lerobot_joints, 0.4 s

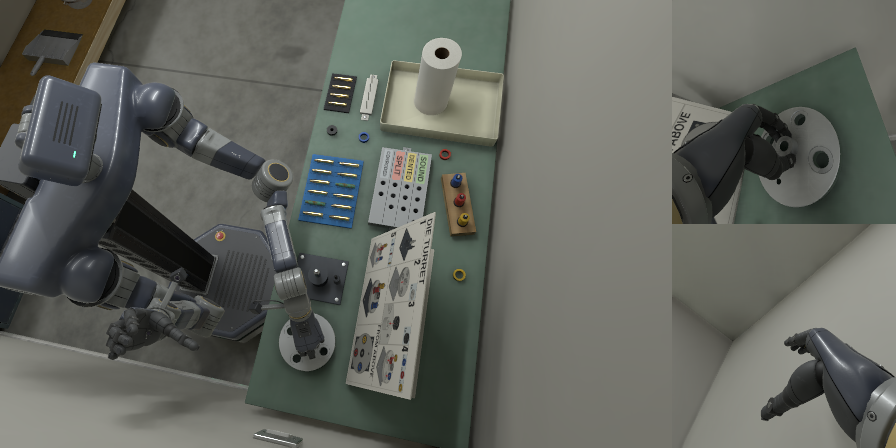R joints 8 29 12 141 1 -12 6, 350 -305 557, 82 -26 50, -52 -1 85, 96, tips 15 -12 123, 21 106 124, 4 106 125, -13 107 122, -28 104 102. L joints -16 65 -63 54 55 -58 -3, 503 -231 28, 1 0 -100, -42 91 0, 23, tips 15 -29 124, 23 -66 125, 5 -67 124, -10 -40 59, -21 -40 54. Torso joints 573. Base. Camera 680 -303 1271, -12 32 -94, 98 20 -6
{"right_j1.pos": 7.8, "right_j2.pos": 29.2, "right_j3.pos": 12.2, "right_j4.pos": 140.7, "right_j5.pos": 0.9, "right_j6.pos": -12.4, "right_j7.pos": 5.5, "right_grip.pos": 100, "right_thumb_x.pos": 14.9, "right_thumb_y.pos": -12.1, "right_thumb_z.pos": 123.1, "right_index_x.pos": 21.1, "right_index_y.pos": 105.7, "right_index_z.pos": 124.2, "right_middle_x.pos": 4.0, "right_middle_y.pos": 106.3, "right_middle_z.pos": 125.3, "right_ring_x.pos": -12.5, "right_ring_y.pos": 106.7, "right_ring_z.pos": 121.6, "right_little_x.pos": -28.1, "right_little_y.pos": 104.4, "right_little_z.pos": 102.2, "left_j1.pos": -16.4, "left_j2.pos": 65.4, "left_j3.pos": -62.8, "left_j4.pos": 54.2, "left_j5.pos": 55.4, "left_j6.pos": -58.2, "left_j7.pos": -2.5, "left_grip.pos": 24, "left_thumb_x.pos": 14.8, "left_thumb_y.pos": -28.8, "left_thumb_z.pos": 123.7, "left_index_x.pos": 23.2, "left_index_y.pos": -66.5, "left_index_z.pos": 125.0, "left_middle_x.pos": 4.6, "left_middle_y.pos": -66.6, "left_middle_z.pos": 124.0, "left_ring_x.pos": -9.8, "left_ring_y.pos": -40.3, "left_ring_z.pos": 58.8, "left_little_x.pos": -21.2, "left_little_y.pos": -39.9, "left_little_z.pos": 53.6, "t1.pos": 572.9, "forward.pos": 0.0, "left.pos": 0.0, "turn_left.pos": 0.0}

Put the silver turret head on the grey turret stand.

{"right_j1.pos": 7.8, "right_j2.pos": 29.2, "right_j3.pos": 12.1, "right_j4.pos": 140.8, "right_j5.pos": 0.9, "right_j6.pos": -12.5, "right_j7.pos": 5.5, "right_grip.pos": 100, "right_thumb_x.pos": 14.9, "right_thumb_y.pos": -12.0, "right_thumb_z.pos": 123.1, "right_index_x.pos": 21.1, "right_index_y.pos": 105.6, "right_index_z.pos": 124.3, "right_middle_x.pos": 3.9, "right_middle_y.pos": 106.3, "right_middle_z.pos": 125.3, "right_ring_x.pos": -12.6, "right_ring_y.pos": 106.7, "right_ring_z.pos": 121.6, "right_little_x.pos": -28.1, "right_little_y.pos": 104.3, "right_little_z.pos": 102.2, "left_j1.pos": -16.1, "left_j2.pos": 65.9, "left_j3.pos": -62.6, "left_j4.pos": 55.1, "left_j5.pos": 55.3, "left_j6.pos": -59.1, "left_j7.pos": -1.9, "left_grip.pos": 8, "left_thumb_x.pos": 20.0, "left_thumb_y.pos": -67.4, "left_thumb_z.pos": 105.6, "left_index_x.pos": 20.7, "left_index_y.pos": -45.9, "left_index_z.pos": 117.9, "left_middle_x.pos": 5.0, "left_middle_y.pos": -48.4, "left_middle_z.pos": 116.0, "left_ring_x.pos": -9.8, "left_ring_y.pos": -42.0, "left_ring_z.pos": 56.4, "left_little_x.pos": -21.5, "left_little_y.pos": -41.7, "left_little_z.pos": 50.5, "t1.pos": 573.0, "forward.pos": 0.0, "left.pos": 0.0, "turn_left.pos": 0.0}
